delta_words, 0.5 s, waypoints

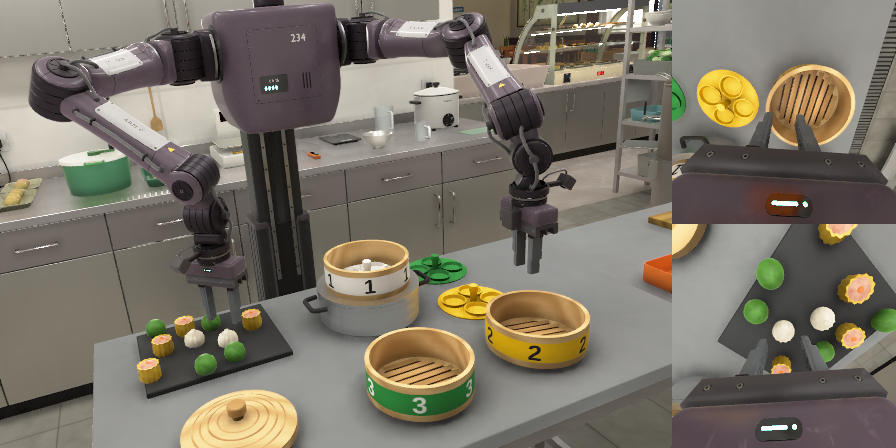R -265 505 964, 0 100 0, -92 0 38, 47. L 323 440 956, 0 100 0, 30 0 -96, 33. Base. Camera 584, -3 33 94, 100 8 0

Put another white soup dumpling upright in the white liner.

R right 2 down 45 tipaway 0 L right 0 B500500500
